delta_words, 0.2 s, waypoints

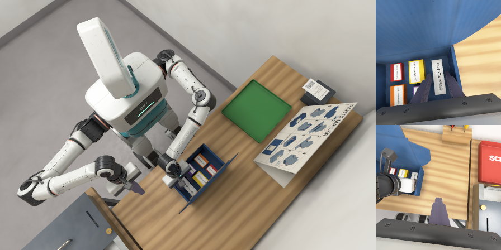R -284 1014 87, 24 94 -24, -72 1 -69, 0. L -102 1182 129, 24 94 -24, -73 0 -69, 45. Base. Camera 1212, -8 93 35, 100 8 0

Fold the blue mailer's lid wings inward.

R right 0 L right 2 up 32 away 4 B500500500
